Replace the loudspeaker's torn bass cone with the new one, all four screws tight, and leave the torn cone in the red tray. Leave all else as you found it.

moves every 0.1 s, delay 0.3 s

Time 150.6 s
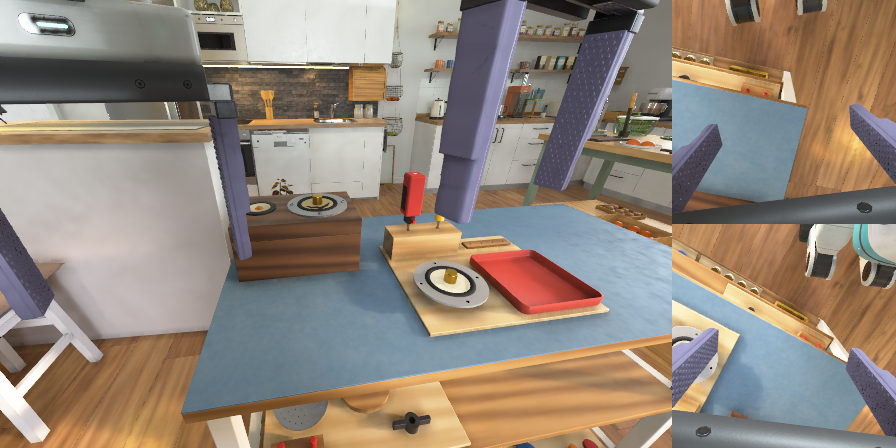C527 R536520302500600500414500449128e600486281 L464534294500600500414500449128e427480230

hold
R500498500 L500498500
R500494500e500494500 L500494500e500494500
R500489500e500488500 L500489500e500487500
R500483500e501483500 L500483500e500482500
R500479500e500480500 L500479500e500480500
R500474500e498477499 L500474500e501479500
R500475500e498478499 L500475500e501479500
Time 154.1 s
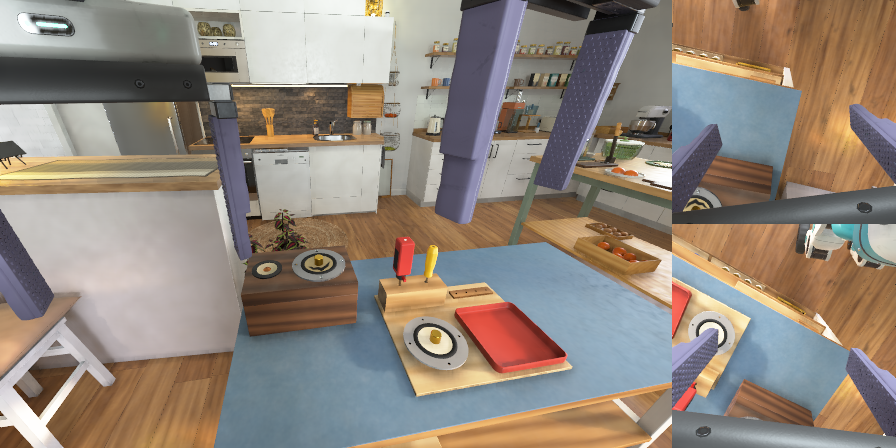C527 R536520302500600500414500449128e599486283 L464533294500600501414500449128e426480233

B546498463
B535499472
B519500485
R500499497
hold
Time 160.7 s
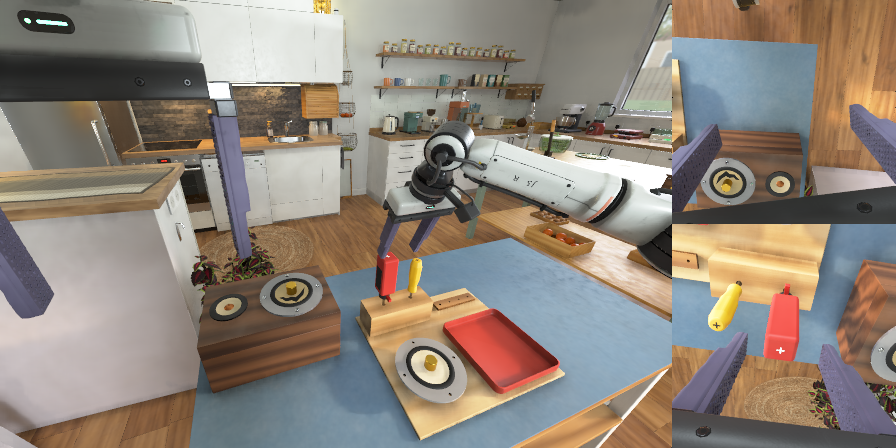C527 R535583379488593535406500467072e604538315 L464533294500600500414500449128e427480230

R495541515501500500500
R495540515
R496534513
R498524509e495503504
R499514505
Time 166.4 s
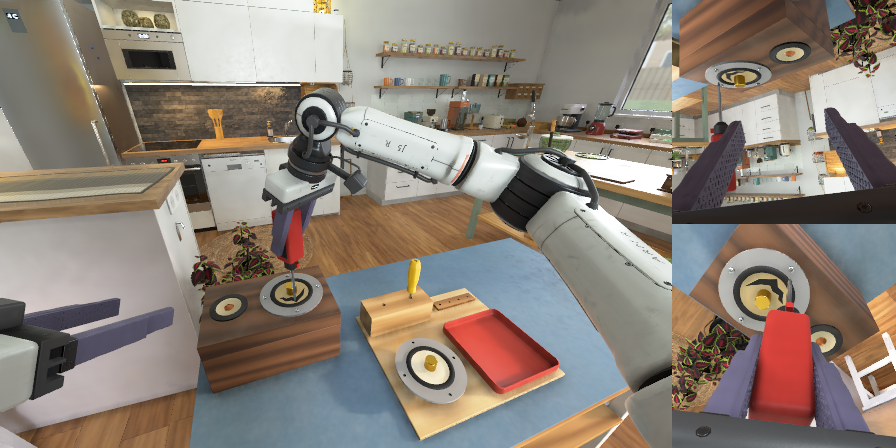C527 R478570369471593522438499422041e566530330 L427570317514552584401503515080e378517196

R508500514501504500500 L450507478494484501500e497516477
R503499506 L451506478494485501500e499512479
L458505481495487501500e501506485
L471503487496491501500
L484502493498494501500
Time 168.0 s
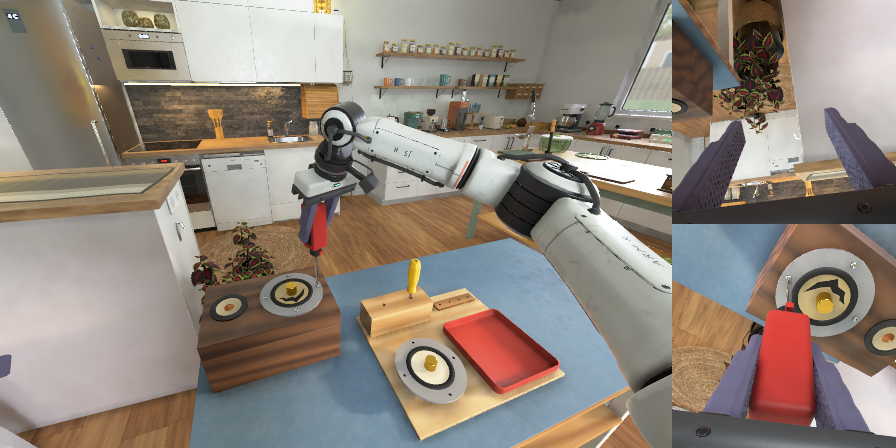C527 R486575384475593528427500432041e566532330 L388575300480565574404500473080e377526179

R499507500
R499509501
R500512501
R500514501
R500515501
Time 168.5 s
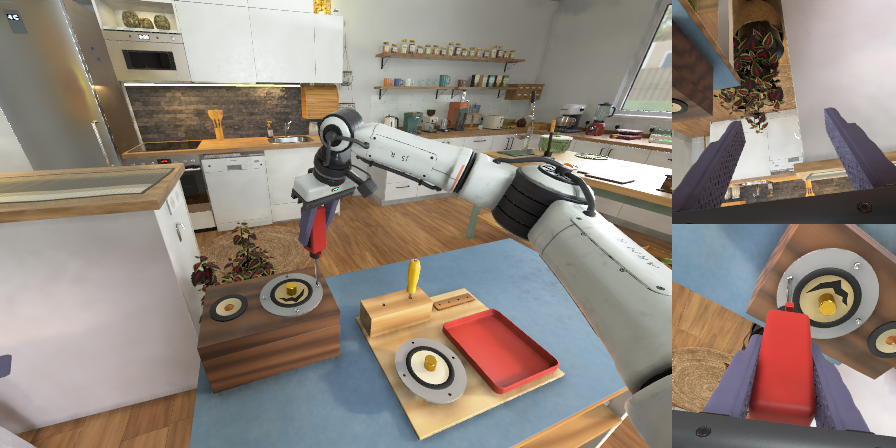C527 R486577385475593528427501432041e566532331 L388575300480564574404500473080e377526180

hold
hold
R499515502
hold
R499515502
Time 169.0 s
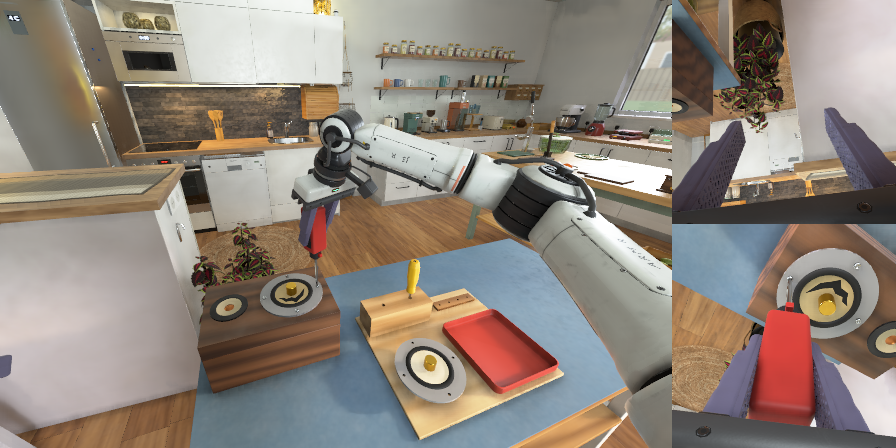C527 R486576385475593528427501432041e566533331 L388575300480564574404500473080e377526180

hold
R500515502
hold
R499515502
hold
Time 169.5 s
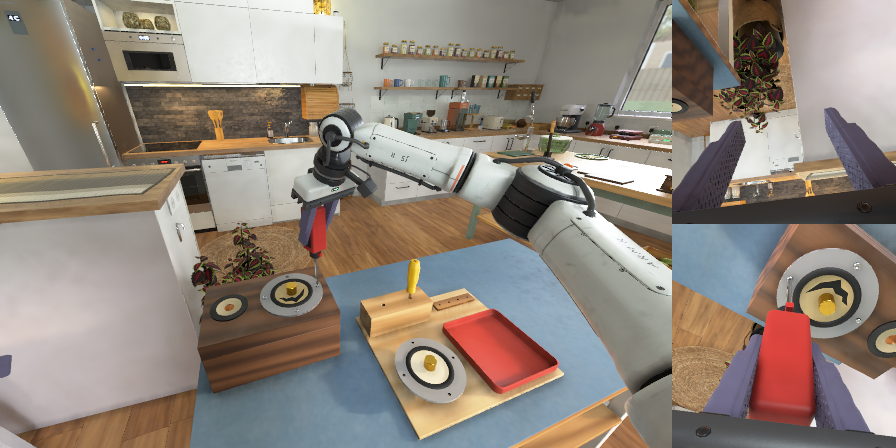C527 R485576385475593528427501432041e566532331 L388575300480564574404500473080e377526180

R499515502
hold
R500515502
hold
R499515502
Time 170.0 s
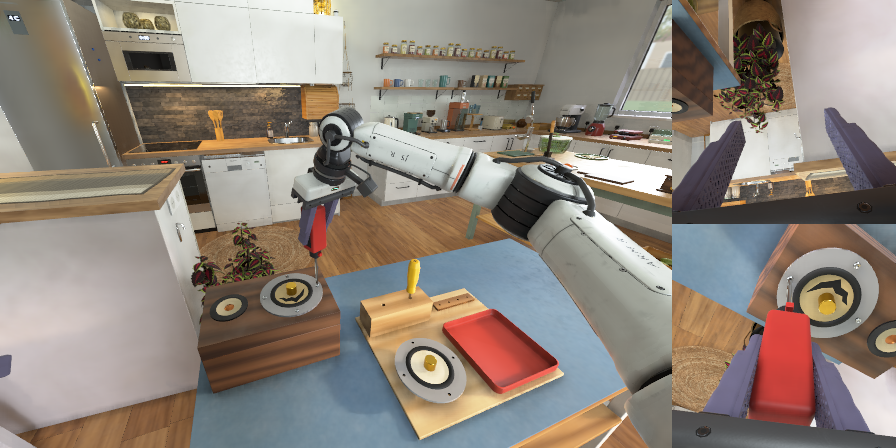C527 R485576385475593528427501432041e566532331 L388574300480564574404500473080e377526180

R499515502
hold
hold
hold
hold
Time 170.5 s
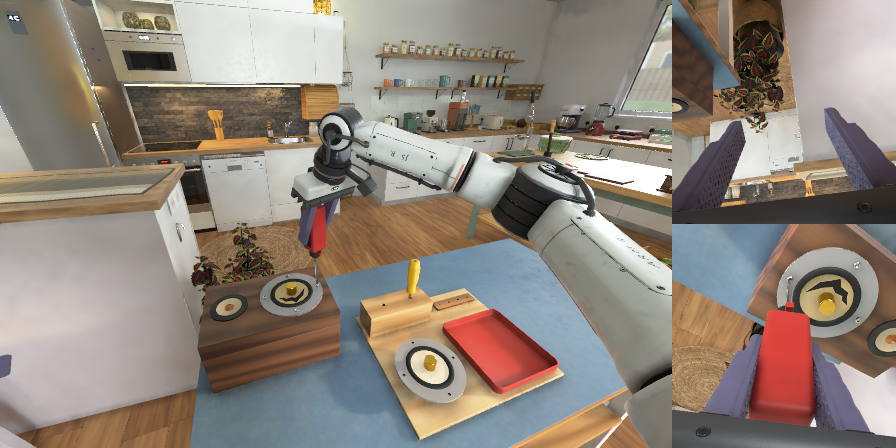C527 R485576385475593528427501432041e566532331 L388574300480564574404500473080e377526180

hold
hold
R500515501
hold
hold
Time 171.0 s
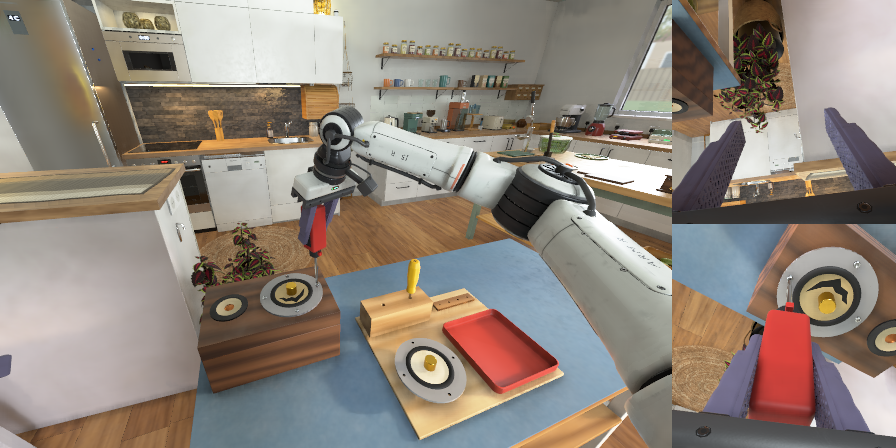C527 R485576385475593528427501432041e566532331 L388574300480564574404500473080e377526180

hold
hold
hold
hold
hold
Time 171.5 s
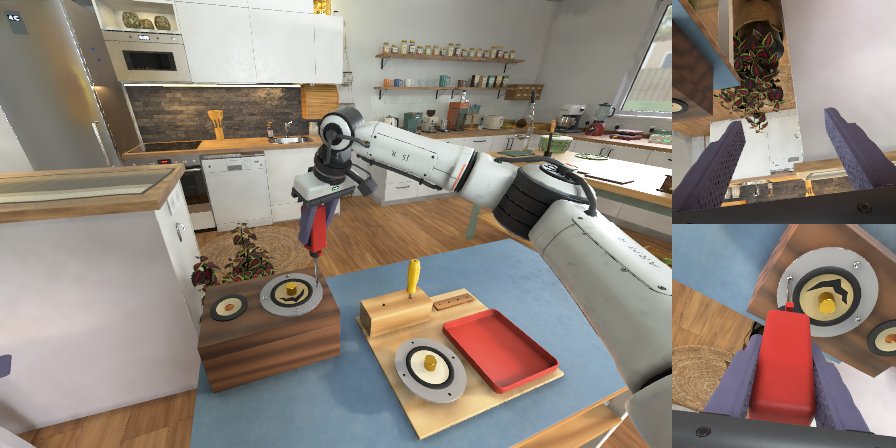C527 R486576385475592528427501432041e566532331 L388574300480564574404500473080e377526180

R500512502
R499507502
R499500501
R499493500
R500491500
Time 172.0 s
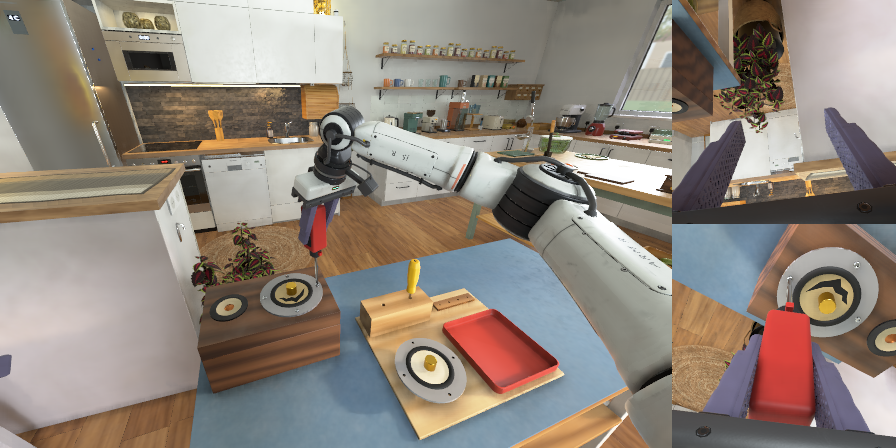C527 R486575385475593528427501432041e566532331 L388574300480564574404500473080e377526180

R501492499
hold
hold
hold
R499505501
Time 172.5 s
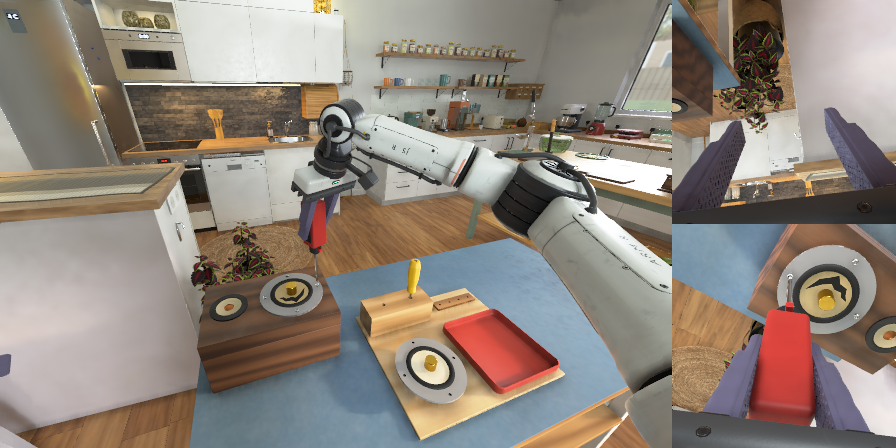C527 R486573385475593527427500432041e565531330 L388574300480564574404500473080e377526179

R498511502
R498512501
R499510500
R500513500
R500515502
R500518503
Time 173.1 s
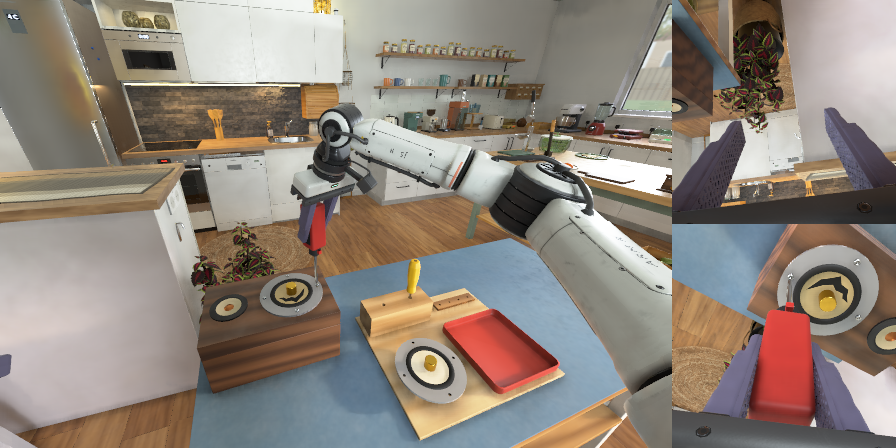C527 R485575385475593528427501432041e565532331 L388574300480564574404500473080e377526180

R500520503
hold
hold
R498520502498500502500
hold
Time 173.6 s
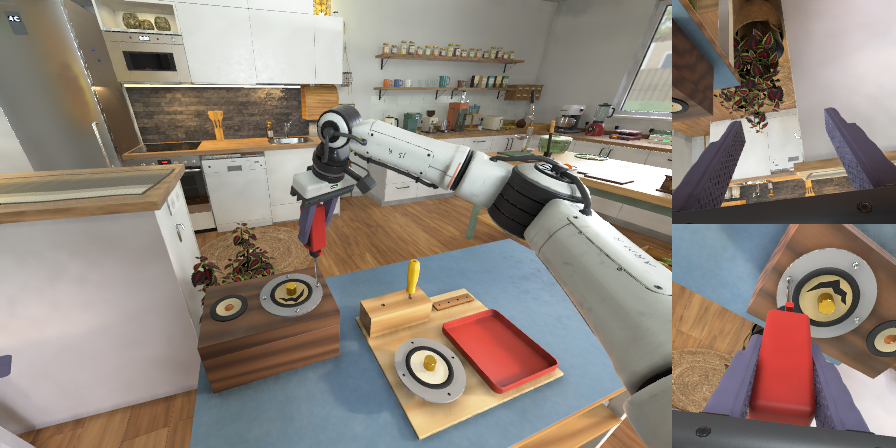C527 R485575386476593528427502432041e565532331 L388574300480564574404500473080e377526180

hold
hold
R498519502
Re505505500
hold
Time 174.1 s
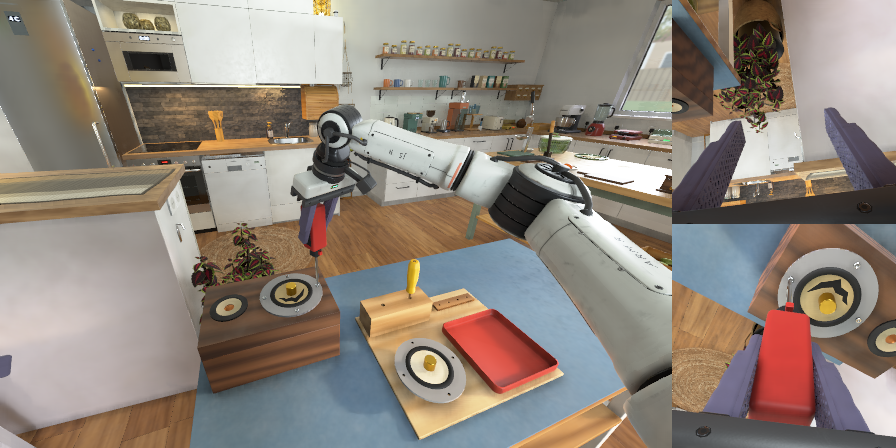C527 R485575386476593529427502432041e565532331 L388574300480564574404500473080e377526180

hold
hold
hold
hold
R498518504
